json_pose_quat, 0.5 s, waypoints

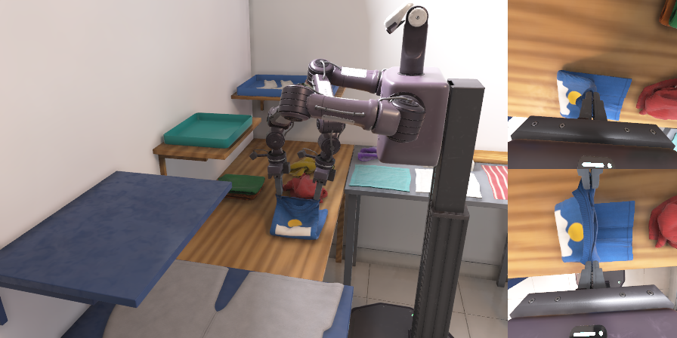R 335 36 917, 17 0 -99, 0 -100 -1, 2. L 478 27 917, -7 1 -100, -1 -100 -1, 2. Base. Camera 135 1449 1624, 27 -88 -39, -96 -28 -3
{"right": {"position": [0.335, 0.036, 0.917], "rotation": [0.002, -0.996, 0.001, -0.085], "gripper": 0.002}, "left": {"position": [0.478, 0.027, 0.917], "rotation": [0.003, -0.999, 0.004, 0.034], "gripper": 0.002}, "base": [0.000, 0.000, 0.000]}

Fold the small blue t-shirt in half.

{"right": {"gripper": 0.000}, "left": {"position": [0.478, 0.026, 0.917], "rotation": [0.003, -0.999, 0.003, 0.034], "gripper": 0.006}, "base": [0.000, 0.001, 0.000]}
